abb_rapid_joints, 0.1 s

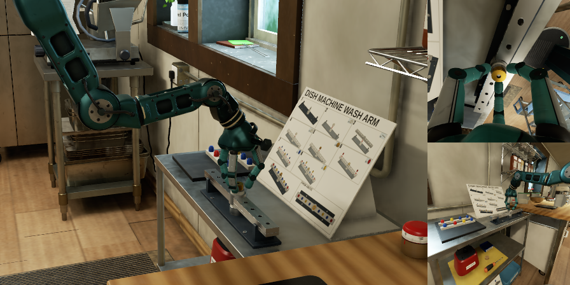R joints 9 18 82 -8 -60 -169, 544 -90 87, 1 -1 -100, -94 33 -1, 34, tips 0 -26 153, 22 13 152, -22 13 152. Torso joints 836. Base. Camera -250 -1240 621, 51 81 -29, 85 -53 1
MoveAbsJ [9.3,17.6,82.4,-7.7,-60.2,-168.7], vmax, fine, tool0;
g_MoveTo 34.4;
Set_thumb [0.0,-25.6,152.8];
Set_index [21.9,12.7,152.4];
Set_middle [-22.2,12.8,152.1];
Set_torso [835.7];
Set_base [0.0,0.0,0.0];

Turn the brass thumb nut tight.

MoveAbsJ [9.5,17.6,82.5,-7.2,-60.1,-169.2], vmax, fine, tool0;
g_MoveTo 34.8;
Set_index [22.1,12.5,152.4];
Set_middle [-22.8,12.9,152.0];
Set_base [0.2,0.0,0.0];
